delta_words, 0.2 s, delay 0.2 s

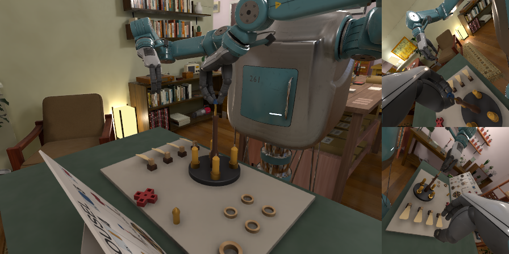R -127 152 780, 0 100 0, 30 0 -95, 35, tips 15 22 124, 21 72 125, 4 72 125. L 63 144 591, 0 100 0, 77 0 -64, 8, tips 16 -33 124, 24 -57 125, 6 -53 125. Base. Camera 382, -1 36 93, 100 2 0

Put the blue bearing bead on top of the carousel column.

R right 0 open 1t500500500i500499500m500500500 L down 6 close 8t500488496i498507497m500506497
